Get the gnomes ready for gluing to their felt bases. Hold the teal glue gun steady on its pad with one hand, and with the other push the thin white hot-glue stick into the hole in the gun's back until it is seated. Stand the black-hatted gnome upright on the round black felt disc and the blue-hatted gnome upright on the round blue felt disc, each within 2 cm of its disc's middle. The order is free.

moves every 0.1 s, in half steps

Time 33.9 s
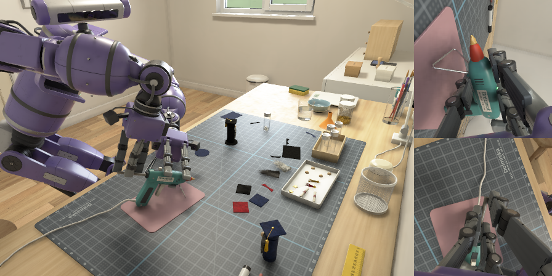C527 R449596403464593493466493594007e389522410 L476611414515521403543410487029e450580554

hold
R501502501
hold
hold
R493496496
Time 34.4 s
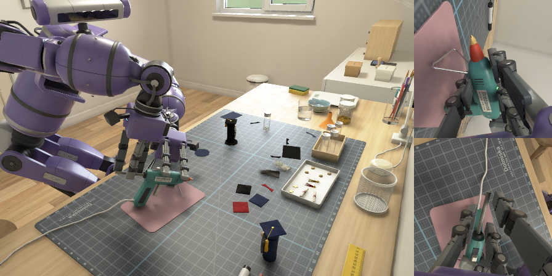C527 R450597403464593494466493594020e389522410 L474611413514521403542410487029e450580554

R476490491e473498500 L501500501
R460486488 L503498503
R456486486 L501498501
R461492489
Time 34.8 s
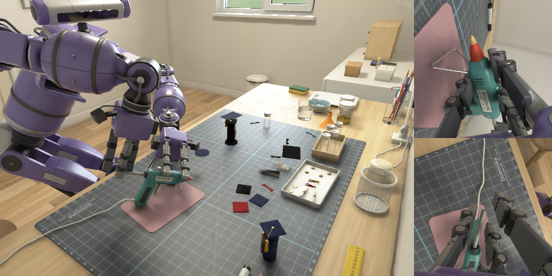C527 R442594401464593493466493594020e382520411 L475611414514520403542410487029e450580554

R474500495
R483502504
R489500512
R494500516
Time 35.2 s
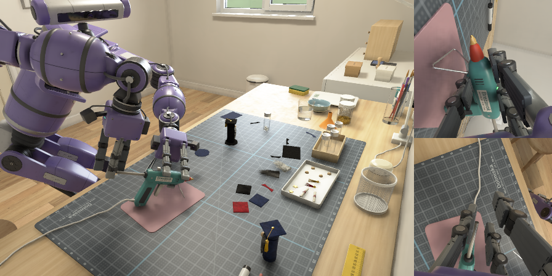C527 R438594401464593493466493594020e378519411 L475611414514521403542410487029e450580554

R502502513 L499500499
R510504507 L497500497
R513504504 L496500499
R514504505 L491498498
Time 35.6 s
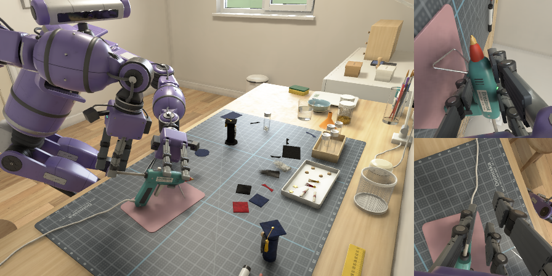C527 R439595403464593493466493594020e379519411 L475611414515521403543410487029e450580554

R517506508
R519508509
R520508508
R520508508
